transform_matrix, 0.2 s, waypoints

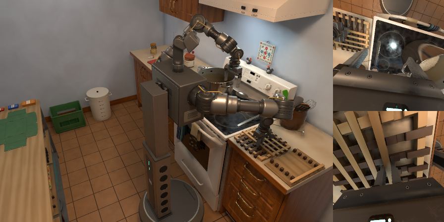R 489 -335 937, 0 0 -100, -100 2 0, 15. L 456 -30 1271, 0 0 -100, 0 100 0, 110. Base. Camera -607 -1103 2000, 39 74 -55, 88 -47 -1
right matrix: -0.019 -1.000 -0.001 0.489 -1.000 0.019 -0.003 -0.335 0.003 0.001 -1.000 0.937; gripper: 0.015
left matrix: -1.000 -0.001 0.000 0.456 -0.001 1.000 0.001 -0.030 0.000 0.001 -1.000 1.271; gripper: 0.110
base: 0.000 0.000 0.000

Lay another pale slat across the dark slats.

right matrix: -0.019 -1.000 -0.001 0.490 -1.000 0.019 -0.003 -0.335 0.003 0.001 -1.000 0.920; gripper: 0.000
left matrix: -1.000 -0.001 0.000 0.457 -0.001 1.000 0.001 -0.030 0.000 0.001 -1.000 1.271
